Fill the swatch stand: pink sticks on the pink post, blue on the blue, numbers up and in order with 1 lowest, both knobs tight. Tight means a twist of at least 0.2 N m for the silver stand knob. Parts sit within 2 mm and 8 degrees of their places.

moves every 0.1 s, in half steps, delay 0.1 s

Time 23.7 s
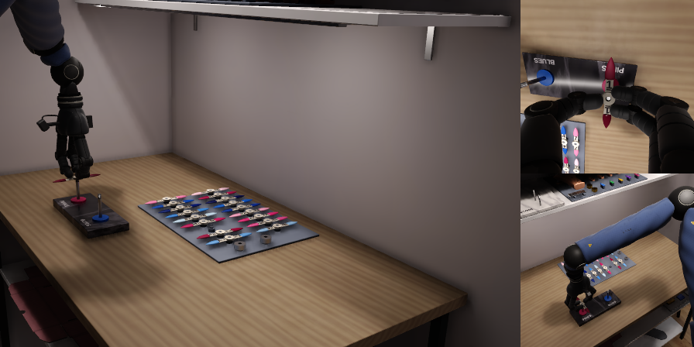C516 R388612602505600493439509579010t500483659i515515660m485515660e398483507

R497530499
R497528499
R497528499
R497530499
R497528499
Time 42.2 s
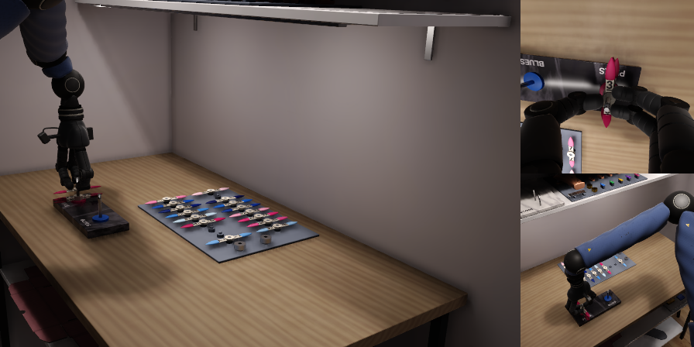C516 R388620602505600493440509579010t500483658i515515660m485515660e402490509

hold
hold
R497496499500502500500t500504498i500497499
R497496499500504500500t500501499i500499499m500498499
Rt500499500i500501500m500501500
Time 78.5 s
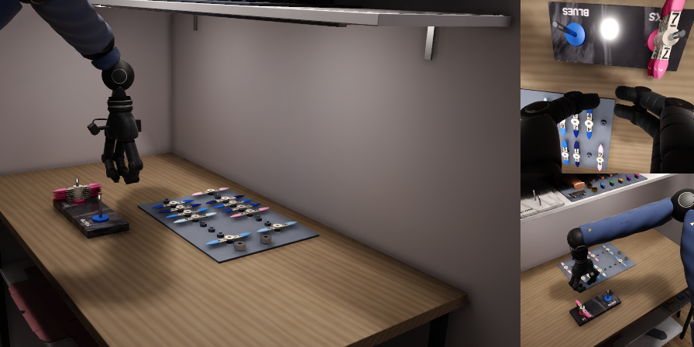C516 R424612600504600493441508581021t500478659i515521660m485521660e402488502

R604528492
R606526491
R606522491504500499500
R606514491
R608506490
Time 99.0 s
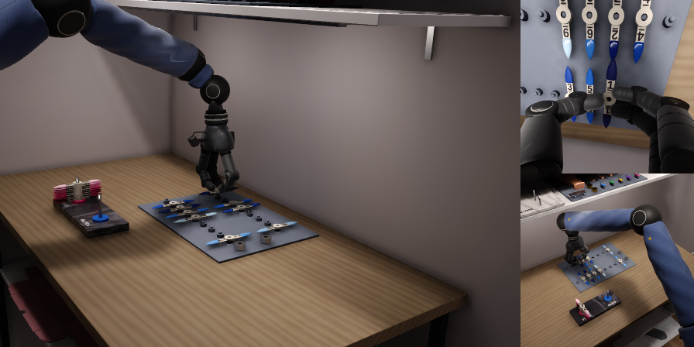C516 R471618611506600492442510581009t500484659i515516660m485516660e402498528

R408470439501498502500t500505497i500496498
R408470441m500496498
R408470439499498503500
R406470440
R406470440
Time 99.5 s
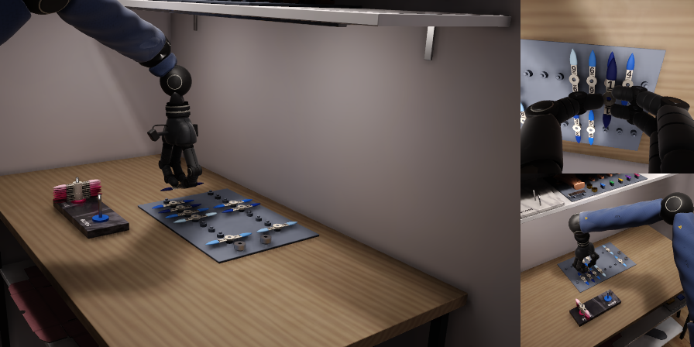C516 R447611596506600493441509580009t500484659i515516660m485516660e403489503

R406470440498498501500
R408470439
R406474440497498503500
R406478442
R409490443e478474450
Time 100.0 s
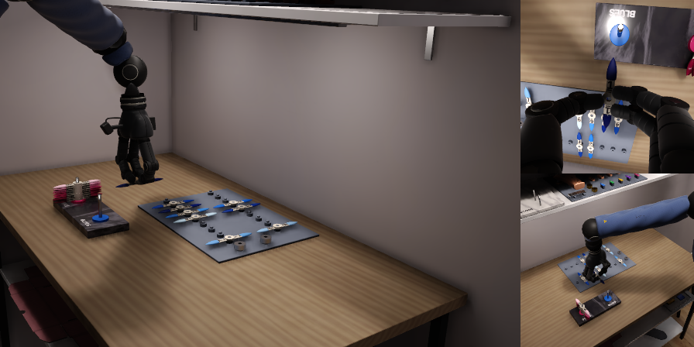C516 R423605580506600493440509579009t500484659i515516660m485516660e401485482

R417504447e477474457
R435512459
R457516474
R480512488
hold
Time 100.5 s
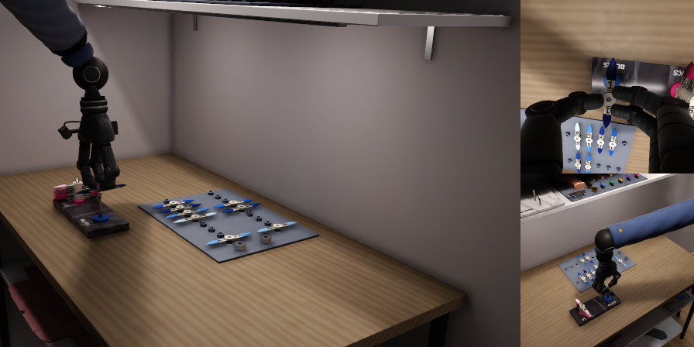C516 R409608571506600492440510579009t500484659i515516660m485516660e398482475

R497496499500498500500
hold
R497496497
hold
hold
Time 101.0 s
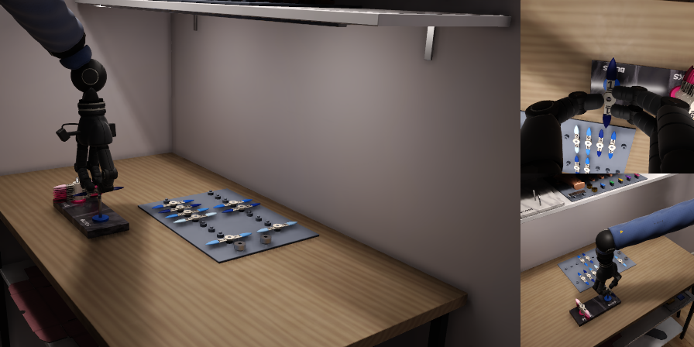C516 R409608571506600492439510579009t500484659i515516660m485516660e398482474

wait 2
R498500501
R498502501
R497504499
R497508499
R497516499
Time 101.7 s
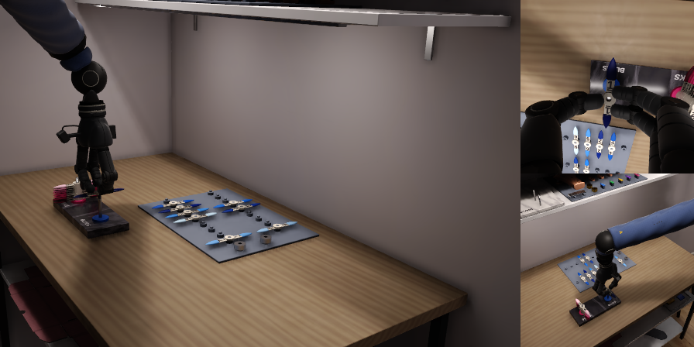C516 R409609571506600492439510579009t500484659i515516660m485516660e399483475

R497526499
R497530499
R497530499
R497528499
R497528499
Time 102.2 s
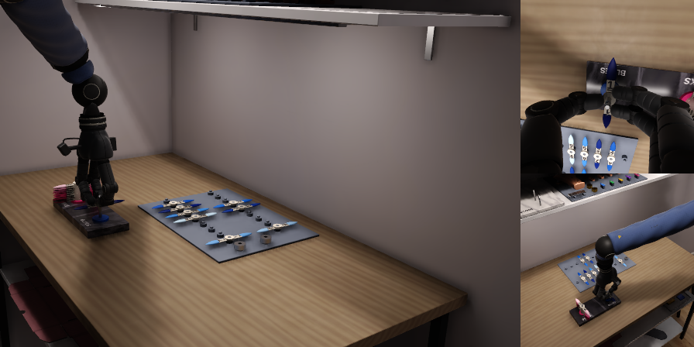C516 R409618571506600492439510579009t500484659i515516660m485516660e402487477

R497528499
R497528499
R497516499
R497504499
hold
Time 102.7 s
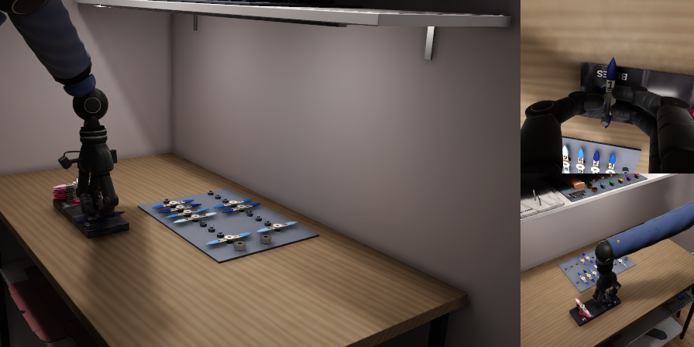C516 R409623571506600492439510579009t500484659i515515660m485516660e404490479

hold
R497496499500504500500t500504497i500497499m500497499
R497496499500506500500t500501499i500499500m500499500
Rt500499500i500501500m500501500
R497494499t500498500i500502500m500502500
R497478499t500496500i500504500m500504500
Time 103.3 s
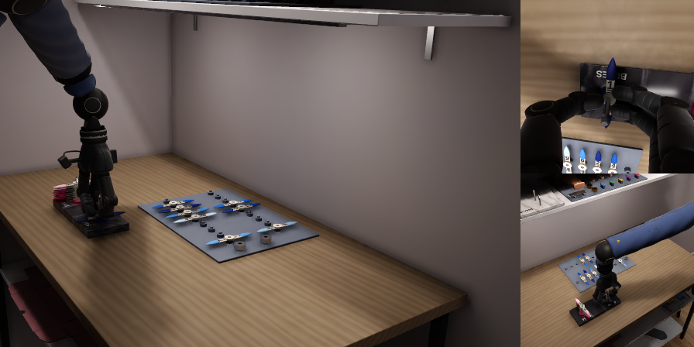C516 R409623571505600492441509580010t500483658i515516660m485516660e404490478

R497456499t500495500i500505500m500505500
R497436499t500496500
R501430502
R515434511
R536448520
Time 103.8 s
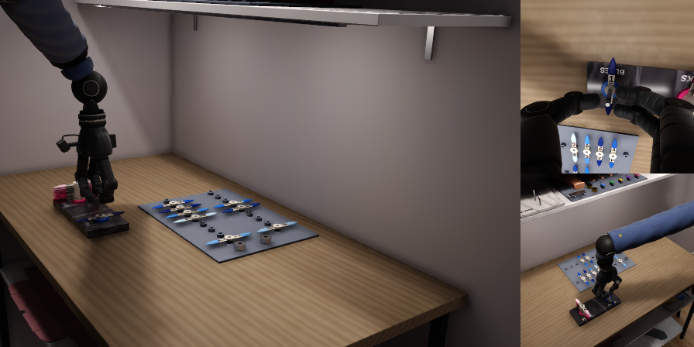C516 R410609572506600493441509580020t500478658i515521660m485521660e399484476

R561480536500502500500
R579510549
R588532554
R588538554
R587540552
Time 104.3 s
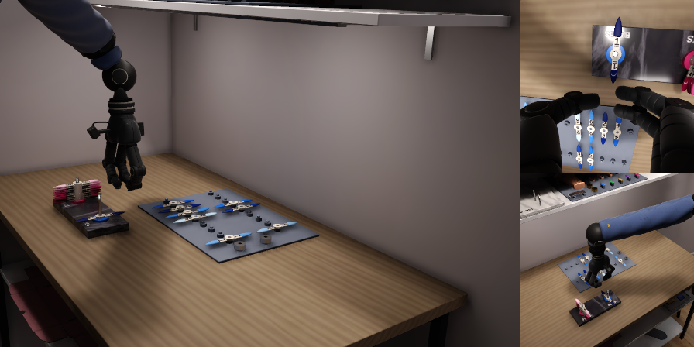C516 R430612585504600492442509581020t500478658i515521660m485521660e401485491

R587540552
R582542550e517534577
R576540546504502499500e515534571
R559534535e513532555
R538526521e513530538
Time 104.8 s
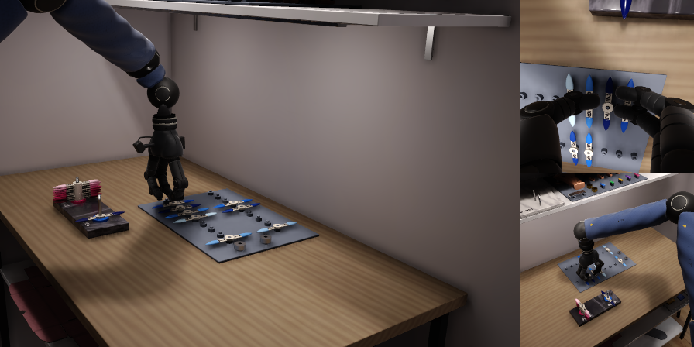C516 R451622597504600492443508582020t500478658i515521660m485521660e404492509

R517520511e511524522
R503514501e511518511
R497508499e509514505
Re507510506
hold
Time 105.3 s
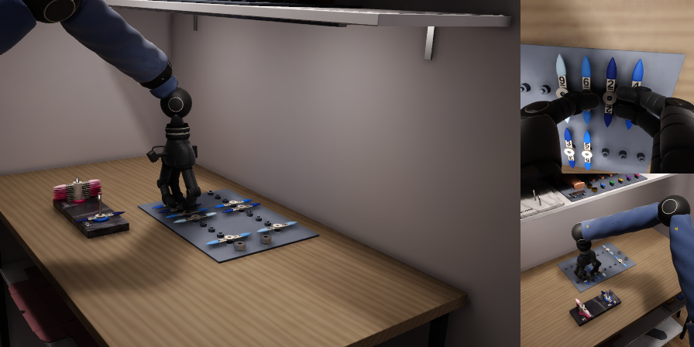C516 R453626599505600493443508581020t500478658i515521660m485521660e405495511

hold
R497496499
hold
Rt500502500i500499500m500499500
R497498499t500506500i500495500m500495500
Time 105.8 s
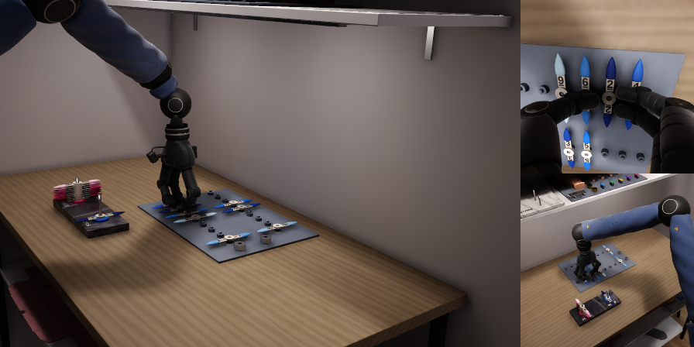C516 R453626599505600493443508581020t500478658i515521660m485521660e405495511

R497500499
R497500499i500495500m500495500
Rt500499500i500499500m500499500
Rt500501499i500498499m500498499
Rt500504498i500496498m500496498
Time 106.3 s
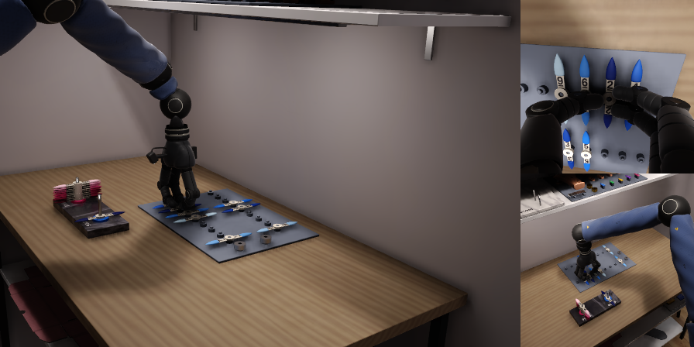C516 R453627599505600493443508581011t500483658i515516660m485516660e405495511

Rt500505497i500495498m500495498
hold
R497496499t500505497
R497490499i500495498
R497482499
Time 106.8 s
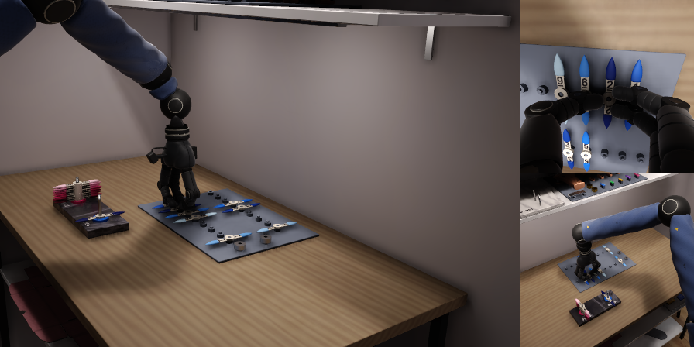C516 R453627599505600493443508582010t500483658i515516660m485516660e405495511

R497474499t500503498i500496498m500497498
R489466494
R477460485
R455452473m500497499
R433444460498498501500
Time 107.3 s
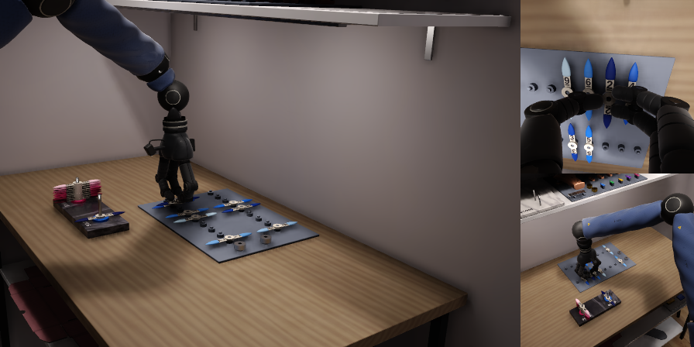C516 R449618596505600494443508581010t500483658i515516660m485516660e403490505

R418438448
R412436446498496501500t500504498
R410448445t500505498i500496498m500496498
R405464445498498501500i500495498
R404482441498498501500t500506497
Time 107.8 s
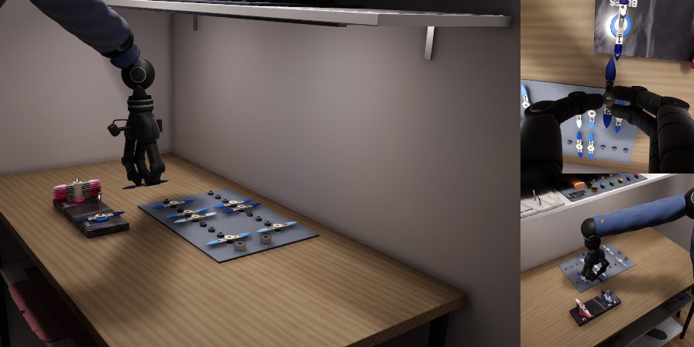C516 R429606584506600493441509580010t500483658i515516660m485516660e398482486

R405498443m500495498
R421510451499498503500
R444518466
R469514482
R486506492t500505498m500496498
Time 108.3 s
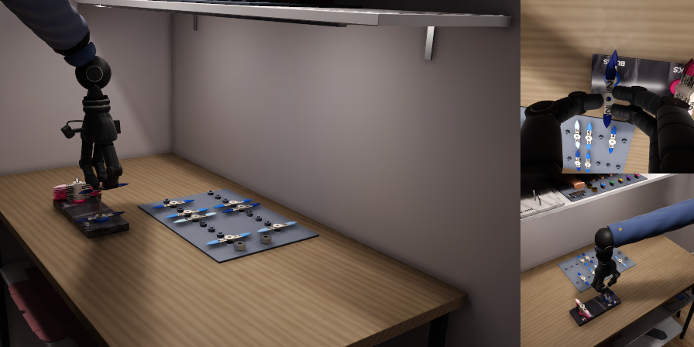C516 R410607572506600494439509579010t500483658i515516660m485516660e399483474

Rt500504498i500496498m500497498
hold
Rm500497499
R497498499
R497500499i500497499
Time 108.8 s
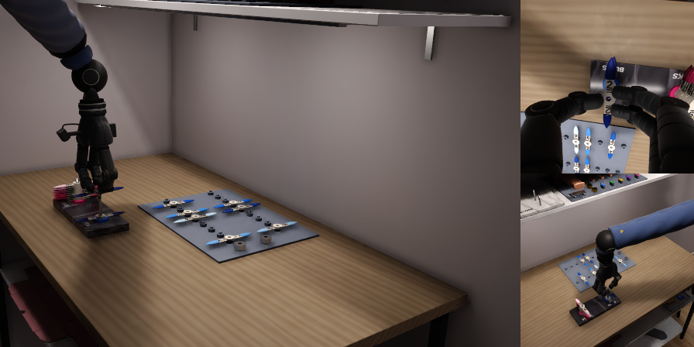C516 R409608572505600493439509579010t500483659i515515660m485516660e399483474

R497504499
R497506499
R497512499t500503498
R497520499
R497526499
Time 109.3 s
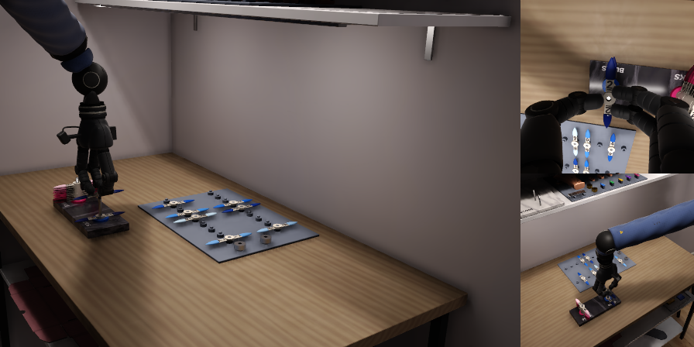C516 R409610572505600493439509579010t500483659i515515660m485516660e400485475

R497526499
R497526499
R497526499
R497526499
R498526501
